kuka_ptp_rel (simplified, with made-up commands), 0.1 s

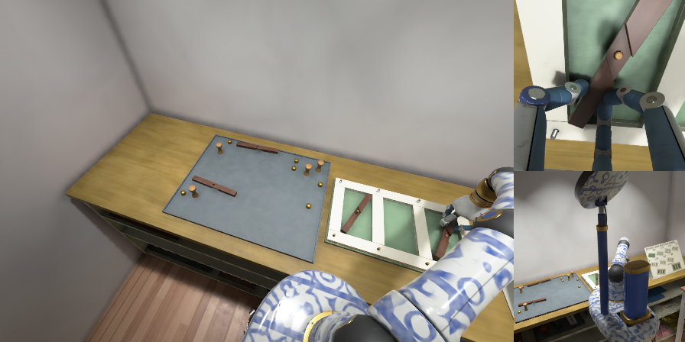R joints 42 71 18 45 -22 68 -92, 568 -372 39, -5 -2 -100, 41 91 -4, 14, tips 0 -22 145, 6 10 141, -5 10 140. Torso joints 574. Base. Camera 12 176 773, 60 21 -78, 33 -94 0

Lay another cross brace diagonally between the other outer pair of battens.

PTP_REL {A1 0.00, A2 0.24, A3 -0.04, A4 0.01, A5 -0.02, A6 -0.26, A7 0.01}
GRIP(19.1)
